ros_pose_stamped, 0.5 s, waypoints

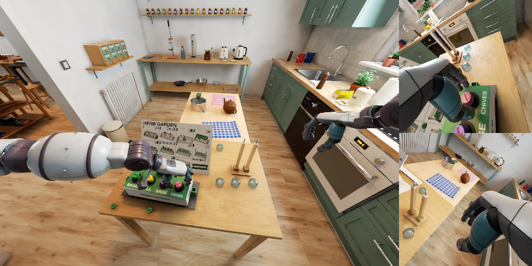R 596 -403 343, 0 0 -100, 98 18 0, 45, tips 21 25 153, 34 90 155, 9 91 155. L 468 147 130, 0 0 -100, -45 89 0, 54, tips 21 -21 154, 34 -95 155, 9 -95 155. Base. Camera 161 10 715, 75 9 -65, 12 -99 0
right_pose: {position: {x: 0.5963, y: -0.4034, z: 0.3429}, orientation: {x: -0.639, y: -0.770, z: 0.000, w: 0.001}}
right_gripper: {position: 0.0454}
right_thumb: {thumb_x: 0.0214, thumb_y: 0.0248, thumb_z: 0.1534}
right_index: {index_x: 0.0336, index_y: 0.0903, index_z: 0.1549}
right_middle: {middle_x: 0.0093, middle_y: 0.0907, middle_z: 0.1549}
left_pose: {position: {x: 0.4678, y: 0.1466, z: 0.1299}, orientation: {x: 0.232, y: -0.973, z: 0.000, w: 0.000}}
left_gripper: {position: 0.0537}
left_thumb: {thumb_x: 0.0211, thumb_y: -0.0209, thumb_z: 0.1536}
left_index: {index_x: 0.0336, index_y: -0.0949, index_z: 0.1550}
left_middle: {middle_x: 0.0094, middle_y: -0.0953, middle_z: 0.1546}
base: {forward: 0.0000, left: 0.0000, turn_left: 0.000}

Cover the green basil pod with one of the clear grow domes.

right_pose: {position: {x: 0.5961, y: -0.4037, z: 0.3430}, orientation: {x: -0.638, y: -0.770, z: 0.000, w: 0.000}}
right_thumb: {thumb_x: 0.0213, thumb_y: 0.0249, thumb_z: 0.1534}
right_index: {index_x: 0.0340, index_y: 0.0909, index_z: 0.1549}
right_middle: {middle_x: 0.0093, middle_y: 0.0906, middle_z: 0.1549}
left_pose: {position: {x: 0.4858, y: 0.1178, z: 0.1712}, orientation: {x: 0.264, y: -0.964, z: 0.001, w: 0.000}}
left_thumb: {thumb_x: 0.0210, thumb_y: -0.0211, thumb_z: 0.1536}
left_index: {index_x: 0.0340, index_y: -0.0946, index_z: 0.1543}
left_middle: {middle_x: 0.0093, middle_y: -0.0953, middle_z: 0.1545}
base: {forward: 0.0000, left: 0.0001, turn_left: 0.000}
